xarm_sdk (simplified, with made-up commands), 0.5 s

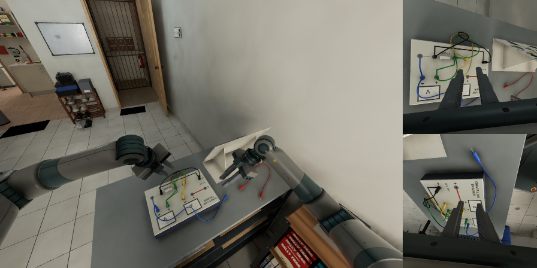R 551 -160 186, 5 53 -85, -99 -9 -11, 28. L 578 92 264, 42 -26 -87, 49 -74 46, 28. Base. Camera 143 -9 767, 81 -8 -59, -10 -99 0
right.set_servo_cartesian([551.4, -159.8, 186.0, -172.4, 31.3, -80.6])
right.set_gripper_position(186)
left.set_servo_cartesian([577.6, 91.6, 263.8, 152.2, -10.5, 38.7])
left.set_gripper_position(185)
base.move(0.0, 0.0, 0.0)

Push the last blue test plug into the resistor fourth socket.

right.set_servo_cartesian([582.3, -293.3, 192.6, -176.9, 22.5, -69.6])
left.set_servo_cartesian([569.9, 12.9, 231.3, 152.5, 2.1, 59.4])
base.move(-0.1, 0.2, 0.0)
